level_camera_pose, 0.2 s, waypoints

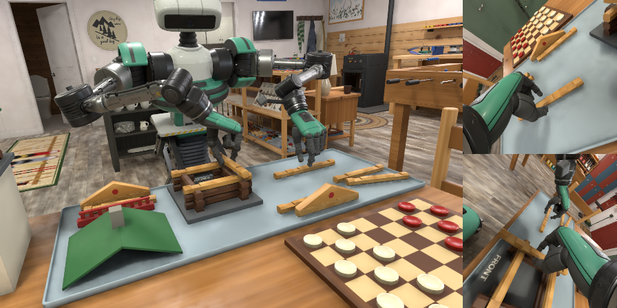R -27 253 712, 2 100 0, 91 -2 42, 5, tips 15 33 124, 15 61 125, 7 45 63, -10 43 56, -22 42 51. L 191 299 799, 1 100 0, -41 0 91, 13, tips 15 -27 125, 15 -67 126, 6 -43 74, -10 -40 66, -22 -39 59. Base. Camera 340, -2 32 95, 100 6 0
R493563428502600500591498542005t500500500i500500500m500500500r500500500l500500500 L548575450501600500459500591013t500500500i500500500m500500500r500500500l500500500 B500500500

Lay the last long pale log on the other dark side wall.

R493564428502600499591499541000t500509497i501490497l501499500 L548578450501600500459500591013i499500500
